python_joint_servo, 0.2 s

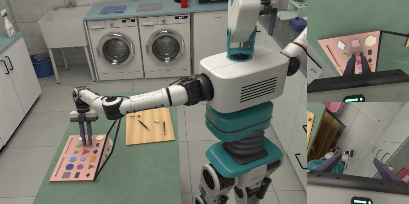R joints -2 131 36 106 -40 103 -144, 315 -307 392, 0 0 -100, 0 -100 0, 128. L joints 64 73 -71 59 74 -97 -40, 344 669 28, -33 15 -93, -42 -91 0, 19. Torso joints 395. Base. Camera -816 691 963, 79 -27 -55, -37 -92 -8
right.servo_j([-0.034, 2.283, 0.625, 1.853, -0.706, 1.789, -2.509])
right.gripper.move(0.128)
left.servo_j([1.117, 1.282, -1.248, 1.030, 1.286, -1.692, -0.700])
left.gripper.move(0.019)
torso.move(0.395)
base.move(0.000, 0.000, 0.000)

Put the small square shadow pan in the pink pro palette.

left.servo_j([1.115, 1.286, -1.246, 1.034, 1.290, -1.688, -0.700])
left.gripper.move(0.034)
